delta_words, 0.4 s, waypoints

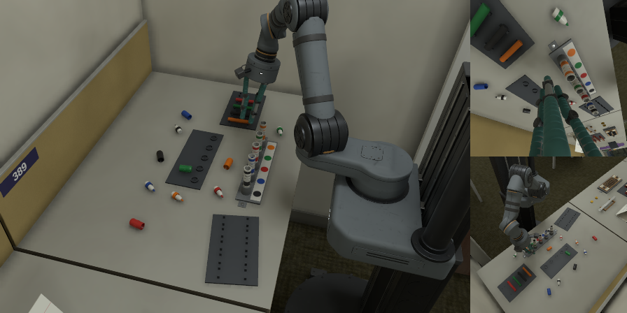R 71 844 1150, -19 97 -15, 97 17 -16, 24. Base. Camera 1705, 2 66 75, 100 -3 0

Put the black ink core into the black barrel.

R right 25 down 37 away 107 tipaway 11 cw 5 tipleft 26
